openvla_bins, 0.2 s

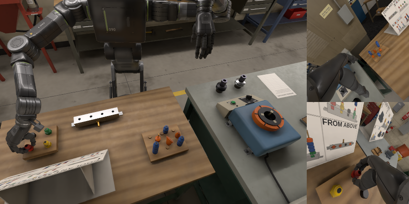R -564 202 757, -6 62 78, -67 55 -49, 19, tips 16 30 124, 24 65 125, 6 64 125, -10 41 59, -21 40 54. L 186 -239 738, -6 62 78, -7 -78 62, 96, tips 15 12 123, 21 -106 124, 4 -106 125, -13 -107 122, -28 -104 102. Base. Camera 1640, 6 -62 -78

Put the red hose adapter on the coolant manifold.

133 118 119 129 119 117 12 127 124 129 128 129 128 128 129 128 128 128 127 128 128 127 128 128 128 128 128 128 255 128 128 128 128 128 128 128 128 128 128 128 128 128 128 128 128 128 128
